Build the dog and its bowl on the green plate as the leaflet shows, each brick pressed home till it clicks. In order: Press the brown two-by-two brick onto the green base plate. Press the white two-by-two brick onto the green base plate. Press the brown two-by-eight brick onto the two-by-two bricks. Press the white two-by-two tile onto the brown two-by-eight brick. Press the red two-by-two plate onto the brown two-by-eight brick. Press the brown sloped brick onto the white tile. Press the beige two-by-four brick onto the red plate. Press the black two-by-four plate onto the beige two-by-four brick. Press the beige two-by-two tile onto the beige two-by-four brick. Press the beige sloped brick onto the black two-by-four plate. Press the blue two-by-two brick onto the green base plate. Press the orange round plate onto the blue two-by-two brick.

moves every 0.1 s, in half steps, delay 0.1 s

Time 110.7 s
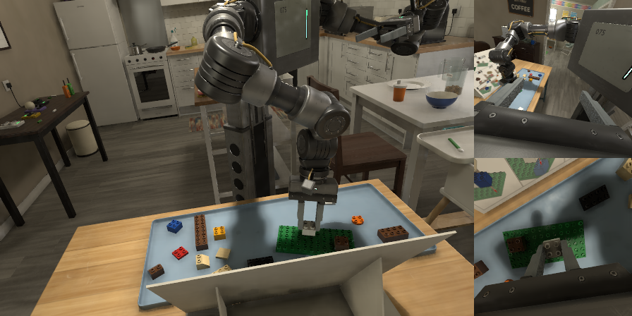C527 R530630392487598483402491520030e491527393 L598533491406522475475506597110e667547566

R489524492
hold
hold
hold
hold
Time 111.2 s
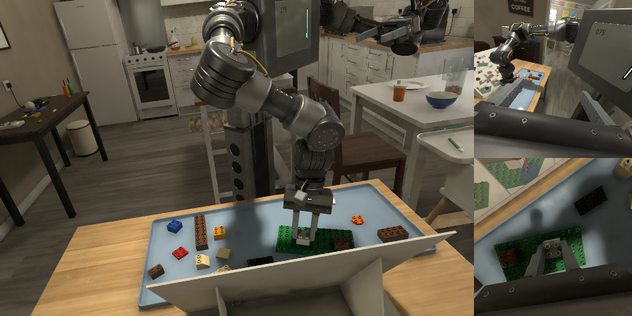C527 R528633391487598483403490522030e490529393 L598533491406522475475506597110e667547566

R499508501
R500514503501500501500
R500514503
R501508501
R499504504
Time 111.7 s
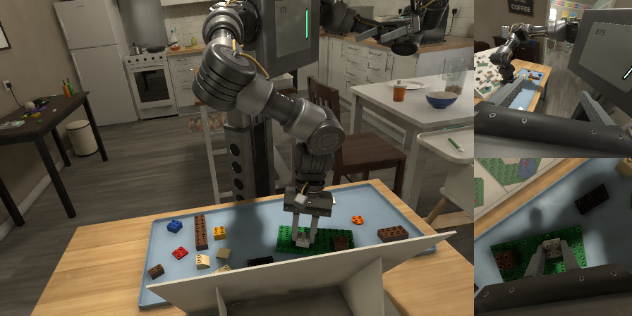C527 R528636391486598484403490522030e491531393 L598533491406522475475506597110e667547566

R497502506
R494502506
R496502504499500499500
R496502504496500496500
R499502504490500493500
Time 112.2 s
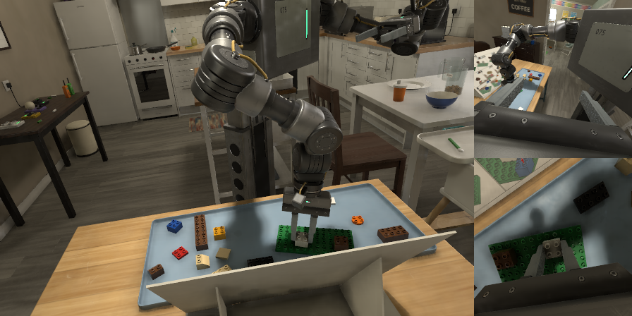C527 R528636392487598482403491522030e489531394 L598533491406522475475506597110e667547566

R497504503484500490500
R499504504483500489500
R497504503490500493500
R499506501
R500512500500500500500
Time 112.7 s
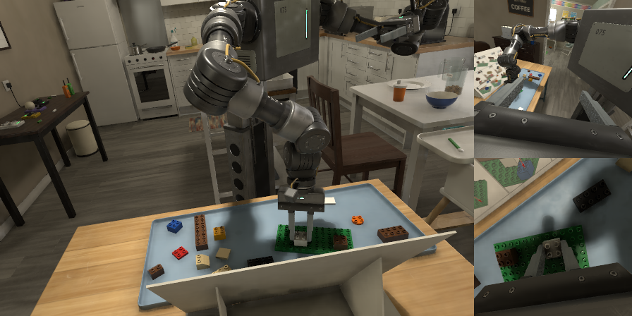C527 R527636393493596472403500523030e486532394 L598533491406522475475506597110e667547566

R500518500
R500518500
R500514500
R500508500
R500502500
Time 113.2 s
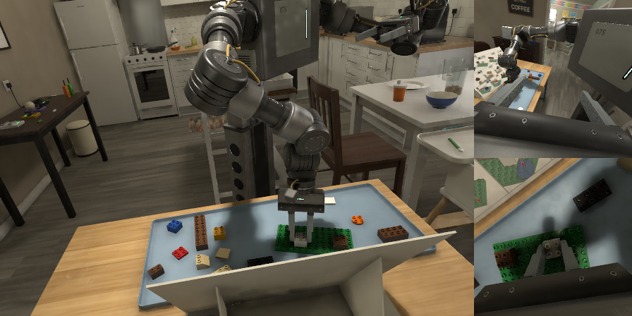C527 R527637393493596471403500523030e487533394 L598533491406522475475506597110e667547566

hold
hold
hold
R500502500500500500511
hold
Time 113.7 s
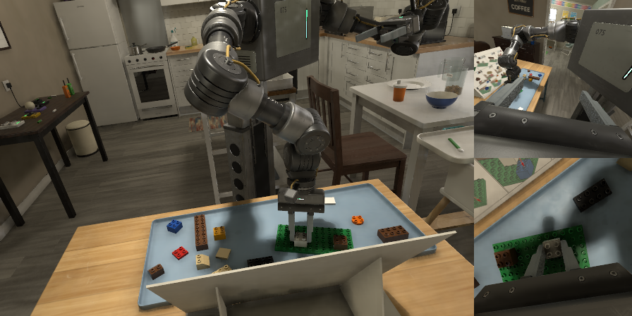C527 R527637393493596471403500523030e487533394 L598533491406522475475506597110e667547566

hold
hold
hold
hold
R497482500
R493456502500498500500
